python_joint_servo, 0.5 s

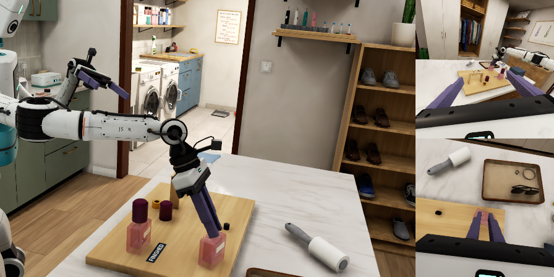R joints 92 60 -94 49 80 -63 -153, 608 -654 118, 38 -28 -88, -59 -81 0, 20. L joints 35 20 -12 127 -107 73 10, 453 4 324, 38 -91 -20, -84 -42 35, 128. Torso joints 385. Camera 244 -1423 603, 37 88 -29, 93 -36 9
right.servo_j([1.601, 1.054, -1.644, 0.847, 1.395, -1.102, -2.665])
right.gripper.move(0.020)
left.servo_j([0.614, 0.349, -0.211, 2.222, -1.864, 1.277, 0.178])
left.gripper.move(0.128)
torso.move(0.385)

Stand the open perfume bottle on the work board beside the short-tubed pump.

right.servo_j([1.789, 1.097, -1.678, 0.977, 1.355, -1.269, -2.604])
right.gripper.move(0.010)
left.servo_j([0.614, 0.350, -0.211, 2.224, -1.864, 1.278, 0.179])
